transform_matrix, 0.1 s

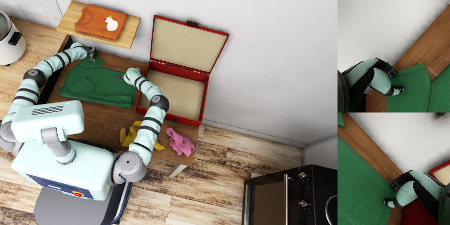R 663 -70 816, 0 0 -100, 100 0 0, 32, tips 13 17 105, 18 62 105, 4 62 105. L 728 224 817, 0 0 -100, -100 0 0, 32, tips 13 -17 105, 18 -62 105, 3 -62 106. Base. Camera -40 -299 2036, 40 -2 -92, 23 -97 12
right matrix: 0.001 1.000 0.003 0.663 1.000 -0.001 0.002 -0.070 0.002 0.003 -1.000 0.816; gripper: 0.032; thumb: 0.013 0.017 0.105; index: 0.018 0.062 0.105; middle: 0.004 0.062 0.105
left matrix: 0.000 -1.000 -0.001 0.728 -1.000 0.000 -0.001 0.224 0.001 0.001 -1.000 0.817; gripper: 0.032; thumb: 0.013 -0.017 0.105; index: 0.018 -0.062 0.105; middle: 0.003 -0.062 0.106
base: 0.000 0.000 0.000

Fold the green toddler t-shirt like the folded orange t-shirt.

right matrix: 0.001 1.000 0.003 0.663 1.000 -0.001 0.002 -0.070 0.002 0.003 -1.000 0.815; thumb: 0.013 0.018 0.105; middle: 0.004 0.062 0.106
left matrix: 0.000 -1.000 -0.001 0.728 -1.000 0.000 -0.001 0.224 0.001 0.001 -1.000 0.813; thumb: 0.012 -0.017 0.105; middle: 0.003 -0.063 0.106
